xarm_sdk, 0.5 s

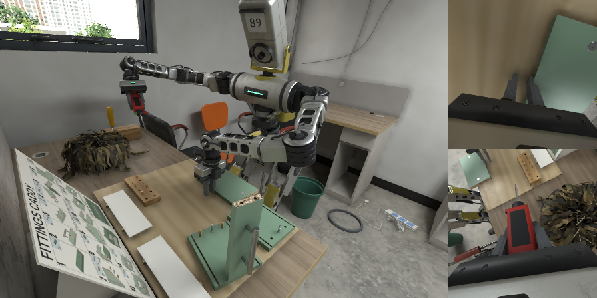R 403 -444 243, 15 53 -84, 96 -29 -1, 42. L 387 36 25, 0 0 -100, -100 6 0, 19. Base. Camera 869 530 533, -67 -60 -43, -69 72 6
right.set_servo_cartesian([402.5, -444.3, 242.9, -179.2, -33.4, 72.7])
right.set_gripper_position(324)
left.set_servo_cartesian([387.3, 36.4, 25.3, -179.8, -0.2, -93.4])
left.set_gripper_position(150)
base.move(0.0, 0.0, 0.0)

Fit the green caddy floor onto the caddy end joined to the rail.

right.set_servo_cartesian([402.3, -444.3, 244.0, -179.2, -33.4, 72.7])
right.set_gripper_position(246)
left.set_servo_cartesian([385.7, 36.9, 37.2, -180.1, -0.1, -93.5])
left.set_gripper_position(153)
base.move(0.0, -0.1, 0.0)
